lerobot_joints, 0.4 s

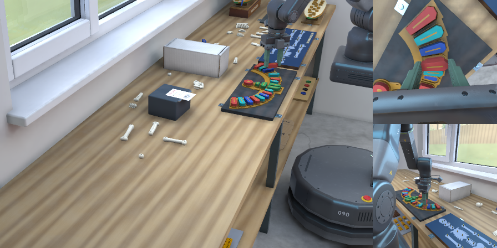R joints -45 40 104 -1 36 93, 394 245 66, 0 -1 -100, -74 -68 0, 47. Torso joints 427. Base. Camera 28 2262 833, 30 -83 -47, -93 -36 3
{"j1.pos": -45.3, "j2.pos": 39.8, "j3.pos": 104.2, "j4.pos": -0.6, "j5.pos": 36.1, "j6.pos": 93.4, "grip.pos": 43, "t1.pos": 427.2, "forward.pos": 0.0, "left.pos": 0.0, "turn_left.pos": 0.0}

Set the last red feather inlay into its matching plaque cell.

{"j1.pos": -46.2, "j2.pos": 41.2, "j3.pos": 104.3, "j4.pos": -0.2, "j5.pos": 34.5, "j6.pos": 93.9, "grip.pos": 35, "t1.pos": 427.2, "forward.pos": 0.0, "left.pos": 0.1, "turn_left.pos": 0.0}
